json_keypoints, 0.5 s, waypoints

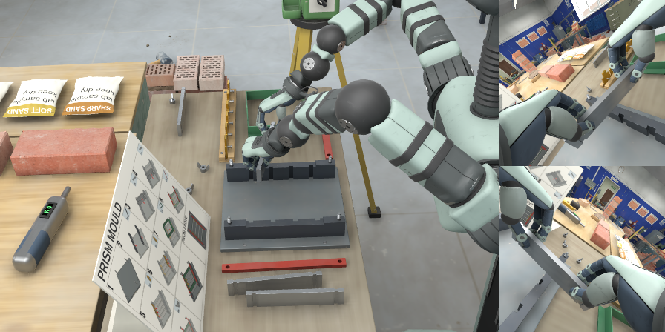R 474 -285 111, 7 26 -96, 100 -5 5, 4, tips 13 30 104, 18 48 105, 4 46 105, -10 45 103. L 493 -171 113, -6 -30 -95, -93 35 -5, 4, tips 14 -30 104, 18 -47 105, 4 -46 105, -11 -42 102. Base. Camera 419 1027 1065, 7 -78 -63, -100 -5 -5
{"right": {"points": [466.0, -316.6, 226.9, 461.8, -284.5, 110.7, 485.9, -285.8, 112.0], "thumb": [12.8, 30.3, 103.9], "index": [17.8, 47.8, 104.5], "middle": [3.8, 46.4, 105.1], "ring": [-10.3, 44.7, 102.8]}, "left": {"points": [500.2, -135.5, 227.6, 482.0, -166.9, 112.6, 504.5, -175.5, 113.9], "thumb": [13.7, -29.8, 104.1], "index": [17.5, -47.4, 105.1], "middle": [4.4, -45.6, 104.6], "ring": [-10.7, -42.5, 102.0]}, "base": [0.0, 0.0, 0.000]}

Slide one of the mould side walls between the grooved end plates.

{"right": {"points": [466.7, -313.8, 228.8, 464.6, -281.9, 112.8, 484.5, -283.0, 113.8], "thumb": [15.9, 54.1, 92.9], "index": [16.7, 35.7, 98.9], "middle": [4.0, 37.9, 100.6], "ring": [-9.5, 39.1, 100.3]}, "left": {"points": [500.8, -135.4, 228.5, 484.2, -168.1, 113.8, 502.8, -175.3, 114.9], "thumb": [16.0, -54.3, 92.3], "index": [16.9, -33.3, 99.0], "middle": [4.3, -39.3, 101.4], "ring": [-9.7, -40.1, 100.6]}, "base": [-4.8, -30.2, 0.212]}
